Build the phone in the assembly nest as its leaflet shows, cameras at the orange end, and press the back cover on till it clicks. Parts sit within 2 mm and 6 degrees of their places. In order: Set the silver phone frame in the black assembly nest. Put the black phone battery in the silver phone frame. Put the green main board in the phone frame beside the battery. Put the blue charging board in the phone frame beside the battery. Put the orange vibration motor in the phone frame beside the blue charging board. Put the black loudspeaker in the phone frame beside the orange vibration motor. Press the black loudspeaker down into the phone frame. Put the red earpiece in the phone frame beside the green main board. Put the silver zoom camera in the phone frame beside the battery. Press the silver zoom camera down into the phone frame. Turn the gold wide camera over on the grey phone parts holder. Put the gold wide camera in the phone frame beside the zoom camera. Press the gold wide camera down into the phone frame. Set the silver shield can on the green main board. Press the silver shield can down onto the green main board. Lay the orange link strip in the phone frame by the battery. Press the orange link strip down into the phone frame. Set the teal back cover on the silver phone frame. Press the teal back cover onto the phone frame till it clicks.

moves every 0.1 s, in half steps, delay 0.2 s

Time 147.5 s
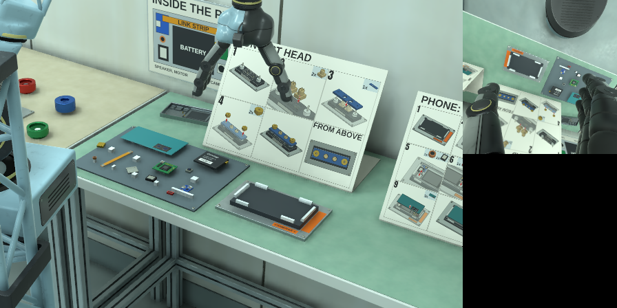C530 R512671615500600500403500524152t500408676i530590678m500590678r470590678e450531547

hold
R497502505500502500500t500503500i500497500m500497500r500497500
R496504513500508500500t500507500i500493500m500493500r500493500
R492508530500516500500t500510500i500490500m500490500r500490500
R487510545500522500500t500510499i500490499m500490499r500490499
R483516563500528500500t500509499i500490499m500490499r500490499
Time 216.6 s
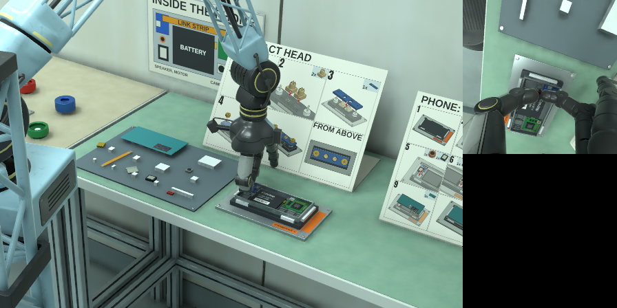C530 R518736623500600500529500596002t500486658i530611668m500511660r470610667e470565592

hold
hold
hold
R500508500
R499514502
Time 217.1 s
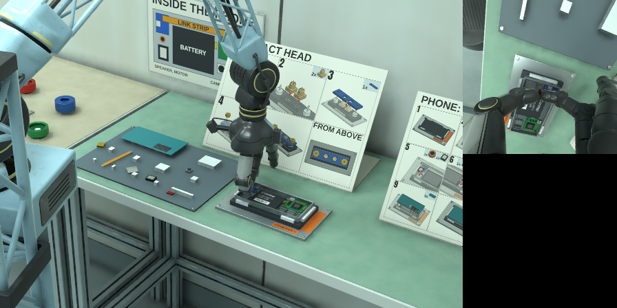C530 R518736623500600500528499596002t500486658i530611668m500511660r470610667e470565592

R499516502498502499500
R500512500
R498510499501500498500
R500508500
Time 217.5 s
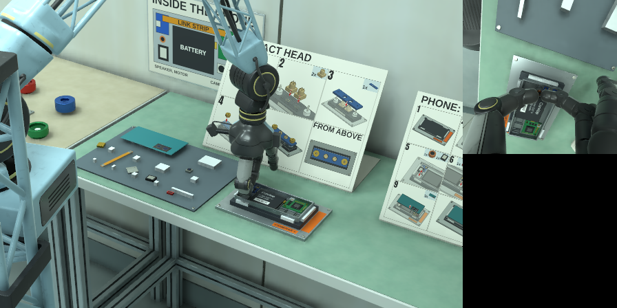C530 R518739623501600500529500596002t500486658i530611668m500511660r470610667e471567594

R500504500
R500502500t500502499m500497499
Rt500501500m500499500
Rt500499500m500501500
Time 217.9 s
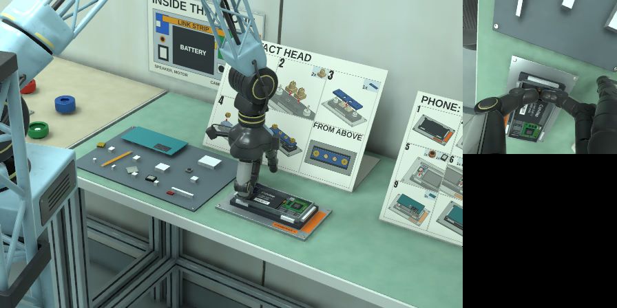C530 R518740623501600500529499596002t500486658i530611668m500511660r470610667e471568594

hold
Rt500498500m500502500
Rt500497500i500506496m500503500r500506496
Rt500498500i500509493r500509494
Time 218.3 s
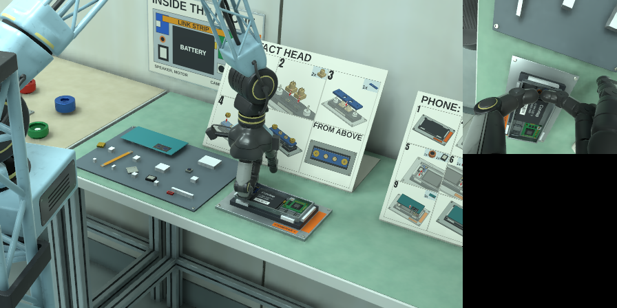C530 R518740623501600500529499596003t500485658i530611668m500512661r470610667e471568594

Ri500510492r500510493
Ri500508493r500509493
Ri500506495
hold
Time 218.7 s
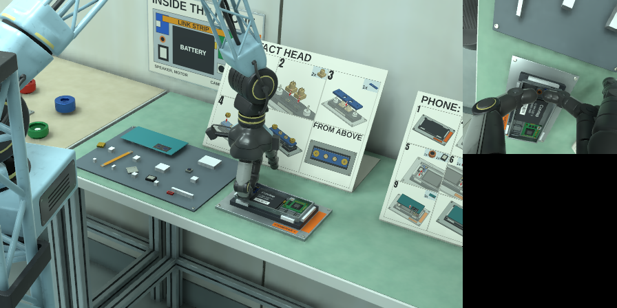C530 R518740623501600500529499596008t500483658i530620661m500514661r470619661e471568594

hold
Rr500501499
Rr500501499
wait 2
R500494500
R497488501
R492478503
